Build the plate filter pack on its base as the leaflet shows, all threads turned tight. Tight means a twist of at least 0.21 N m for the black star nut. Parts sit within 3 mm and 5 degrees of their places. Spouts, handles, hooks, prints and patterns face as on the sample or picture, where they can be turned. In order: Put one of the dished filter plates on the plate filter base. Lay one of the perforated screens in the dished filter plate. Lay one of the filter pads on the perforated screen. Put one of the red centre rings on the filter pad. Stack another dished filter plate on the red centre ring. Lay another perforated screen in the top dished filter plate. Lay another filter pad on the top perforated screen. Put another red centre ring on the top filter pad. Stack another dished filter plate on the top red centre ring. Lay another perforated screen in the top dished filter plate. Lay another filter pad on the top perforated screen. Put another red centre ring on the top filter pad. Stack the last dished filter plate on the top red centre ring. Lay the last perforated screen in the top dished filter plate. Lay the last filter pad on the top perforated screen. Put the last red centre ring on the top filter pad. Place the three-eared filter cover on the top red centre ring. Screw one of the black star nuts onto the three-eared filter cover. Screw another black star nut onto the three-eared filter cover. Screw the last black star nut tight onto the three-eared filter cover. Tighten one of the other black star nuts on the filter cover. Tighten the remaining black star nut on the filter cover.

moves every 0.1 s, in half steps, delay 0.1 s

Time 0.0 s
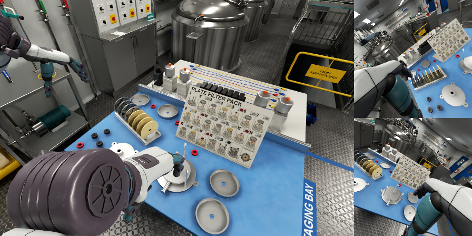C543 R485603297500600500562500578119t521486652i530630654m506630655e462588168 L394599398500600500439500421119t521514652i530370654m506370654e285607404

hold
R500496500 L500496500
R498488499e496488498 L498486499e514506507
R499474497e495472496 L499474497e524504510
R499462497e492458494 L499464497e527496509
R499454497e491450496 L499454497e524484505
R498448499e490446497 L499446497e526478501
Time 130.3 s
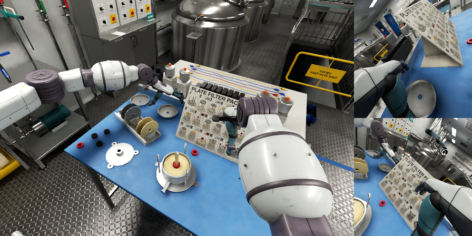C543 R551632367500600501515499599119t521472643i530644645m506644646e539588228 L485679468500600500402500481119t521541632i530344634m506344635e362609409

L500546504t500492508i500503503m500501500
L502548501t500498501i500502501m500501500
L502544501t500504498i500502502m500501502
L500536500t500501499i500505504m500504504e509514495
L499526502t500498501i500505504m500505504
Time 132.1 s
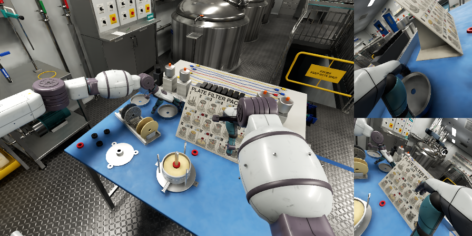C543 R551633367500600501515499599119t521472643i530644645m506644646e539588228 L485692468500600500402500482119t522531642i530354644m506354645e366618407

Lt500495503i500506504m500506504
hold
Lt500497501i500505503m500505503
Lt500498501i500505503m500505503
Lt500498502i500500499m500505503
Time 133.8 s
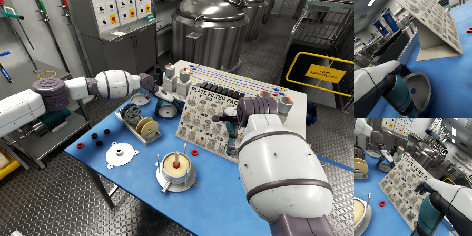C543 R551632367500600501515499599119t521472643i530644645m506644646e539588228 L485692468500600500402500482119t521513652i530359647m506362650e366617407

Lt501478504i500515505m500510502
Lt501474504i500516505m500511502
L500500500
L504500500
Li499515505
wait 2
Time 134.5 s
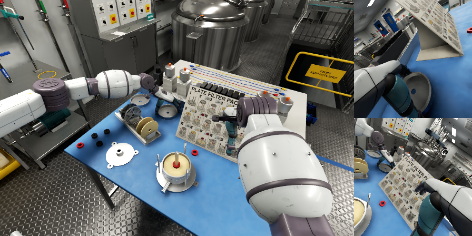C543 R551632367500600501515499599119t521472643i530644645m506644646e539588228 L486692468500600500402500482119t521510653i530363648m506364651e366618407

hold
L500490500
L501478498
L499458493
L498436486502498501500
L492412470500496500500e460440518
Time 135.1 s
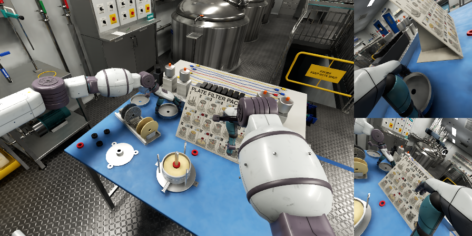C543 R551633367500600501515499599119t521472643i530644645m506644646e539588228 L486688468500600500402500482119t522509653i530362649m505364651e365616408

L490402455500494500500e453430519
L490400442500494500500t499476503e447424517
L491408431500492500500e449426513
L493414423498492499500e455428510
L493420419498492499500e460430505
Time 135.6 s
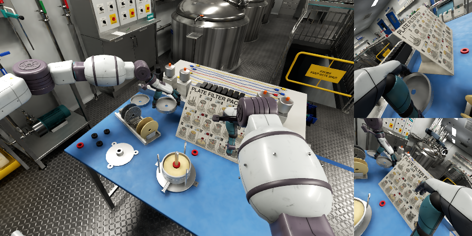C543 R551633367500600501515499599119t521472643i530644645m506644646e539588228 L484666455500600501403500476119t521509653i530363649m505364651e354600412

L494422415500492500500e469430500
L495428409500492500500e477432498
L497432405498492499500e480436495
L498438403497492501500e486442493
L501442402499492502500e494444490
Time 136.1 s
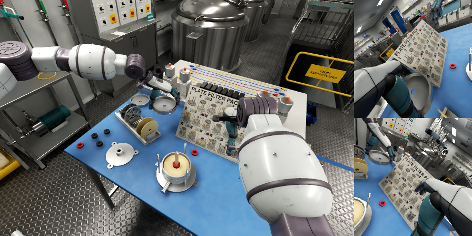C543 R551633367500600501515499599119t521472643i530644645m506644646e539588228 L483649433500600500405500469119t521509653i530363649m505364651e346583412

L502450399499492502500e501450489
L509452395500492500500e509448486
L509458393498490499500e514450485
L512468393500492500500e524454483
L515470392500492500500e531458482
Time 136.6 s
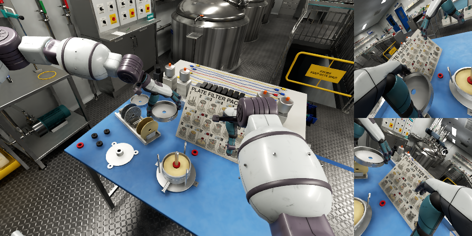C543 R551633367500600501515499599119t521472643i530644645m506644646e539588228 L485639407500600500408500462119t521509653i530363649m505364651e346570409

L517482391500492500500e538464481
L522488391498492499500e548470479
L527500393499492502500e558474477
L534504394500492500500e569478473
L535514399500492500500e575482470
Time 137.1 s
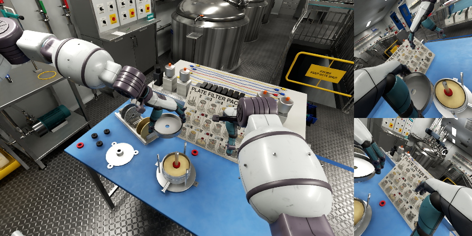C543 R551632367500600501515499599119t521472643i530644645m506644646e539588228 L491636380500600500411500455119t521509653i530363649m505364651e356561404

L536524407500492500500i499514504m501510501
L533526423500494500500
L530524439500496500500
L518520462
L510516478501498498500e525504490
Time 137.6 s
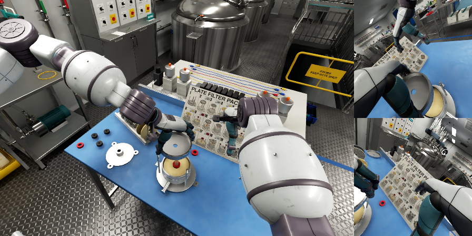C543 R551633367500600501515499599119t521472643i530644645m506644646e539588228 L499643360499600500413499450119t521509653i530363648m506364651e374560398

L503512493e511504496
L500510496e505502498
L497504501e502506501
L499498502
hold
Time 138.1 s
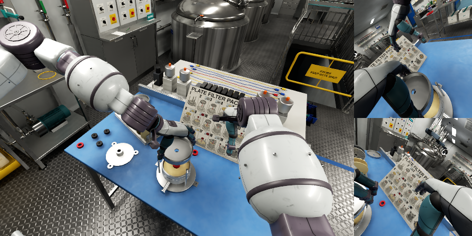C543 R551633367500600501515499599119t521472643i530644645m506644646e539588228 L500647359500600500414500450119t521509653i530363648m506364651e377562397

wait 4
L499498497
L501502498
L501506498
L501508498e505502498
L499508497e504498497
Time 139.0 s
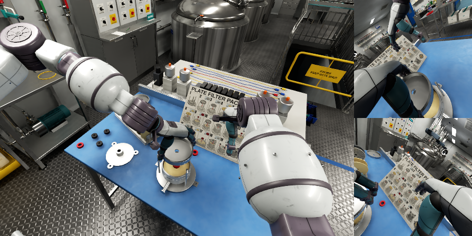C543 R551633367500600501515499599119t521472643i530644645m506644646e539588228 L500648359500600500414500450119t521509653i530363648m506364651e378563397

L498506499
L500504500
hold
hold
hold
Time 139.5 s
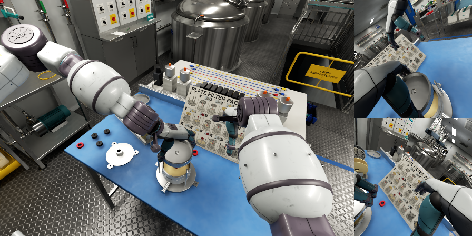C543 R551633367500600501515499599119t521472643i530644645m506644646e539588228 L501650358500600500414500450119t521509653i530363648m506364651e378564397

L498494499
Li499513504m501511502
hold
L498494499
hold
L498494499
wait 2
L498512499
L500530500
L500554500e513532504
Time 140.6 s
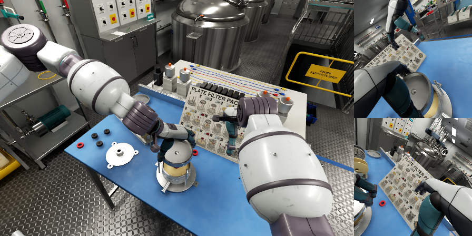C543 R551633367500600501515499599119t521472643i530644645m506644646e539588228 L500651358500600500414500450119t521509653i530362648m506364651e378564397

L500562500e513534504
L500562500e513538504
L500554500e512534503
L500538500e511524501
L501520498e507510499
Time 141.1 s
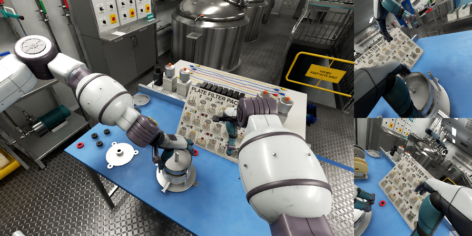C543 R551633367500600501515499599119t521472643i530644645m506644646e539588228 L500667359500600500414500450119t521509653i530362648m506364651e381573398

L499508497e502506501
Le502506501
hold
hold
hold
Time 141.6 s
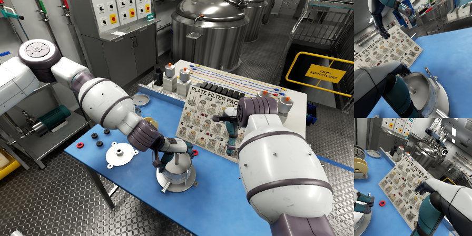C543 R551633367500600501515499599119t521472643i530644645m506644646e539587228 L501670358500600500414500450119t521509653i530362648m506364651e382576398

L498496499t500488502i499506502m501506501
L498494499t499500500i500500501m500501500
L498492499t500501500i500499500m500499500
L500486500i500500499m500499499
L498484499t500500501i500499499m500499499
L500484500i500498498m500499498e500484496
L500488500t500504499i500495496m500495496
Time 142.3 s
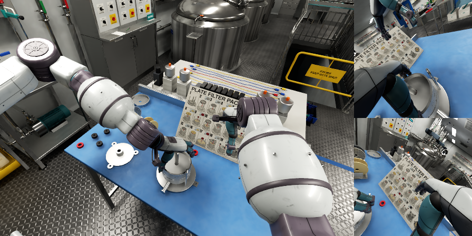C543 R551633367500600501515499599119t521472643i530644645m506644646e539587228 L500668358500600500414500450119t521512652i530361648m506362650e382575399

Lt501509496i500491493m500492494
Lt500516492i500488491m500489493
Lt498514492
Lt497508494i500496497m500497498
Lt499502498i500500501m500501501
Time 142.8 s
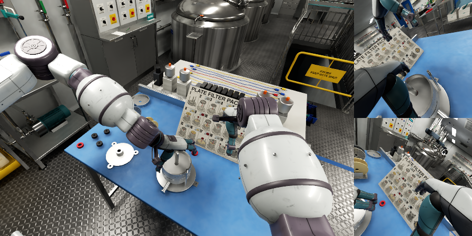C543 R551633367500600501515499599119t521472643i530644645m506644646e539588228 L500666358500600500414500450119t521525646i530349638m506351643e381573398

Lt502500499i500502502m500502502
L502502501i500503502m500503502
Li500503502m500503502
Li500503502m500503502
Li500503502
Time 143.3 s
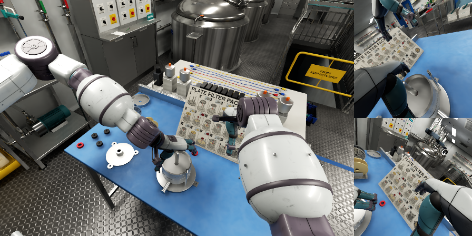C543 R551633367500600501515499599119t521472643i530644645m506644646e539588228 L501667358500600500414500450119t521528643i530351640m506354644e382573398

Li500503502
Li500503502
R496500503499498502500 Li500502502
R488502510499494506500 Li500502502
R479522516499488511500
R472554522497482514500
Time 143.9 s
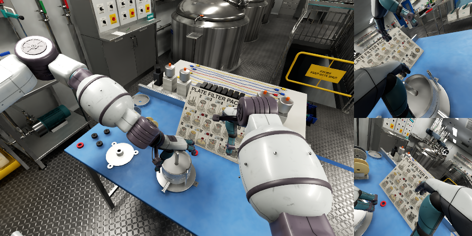C543 R550633368499600500513500599119t521472643i530644645m506644646e539588229 L501667358500600500414500450119t521527643i530355644m506356646e382573398

R468582525497478516500e506518534
R466598528498476519500e506522543
R466602528499474520500e505528545
R465606525498474521500e505536554
R465600525498474521500
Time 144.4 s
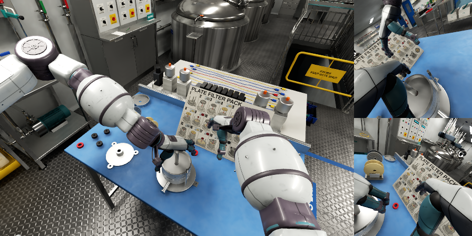C543 R541652374485599497494503600119t521472643i530644645m506644646e540593238 L501667358500600500414500450119t521527643i530356644m506356646e382573398

R465602525497476521500
R465600527498476519500
R464594529498476519500e495548564
R467578526498480517500e494540559 L500500500
R472552522498486513500
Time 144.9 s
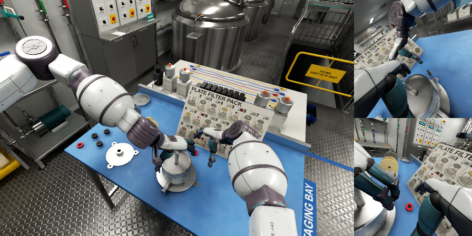C543 R532676380470595489472502596119t521472643i530644645m506644646e540604253 L501667358500600500414500450119t521527643i530356644m506356646e382573398

R482524514499492506500
R491510505
hold
hold
hold
